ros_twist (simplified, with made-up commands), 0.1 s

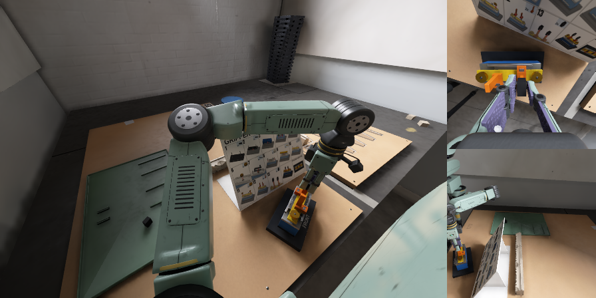R 363 -460 171, 2 0 -100, 36 -93 1, 21. Base. Camera 230 -45 577, 67 -41 -62, -52 -86 0

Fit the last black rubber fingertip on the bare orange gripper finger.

twist: {linear: {x: -0.003, y: -0.002, z: 0.079}, angular: {x: 0.00, y: 0.00, z: 0.00}}
gripper: {position: 0.021}
cmd_vel: {linear: {x: 0.000, y: 0.000}, angular: {z: 0.00}}
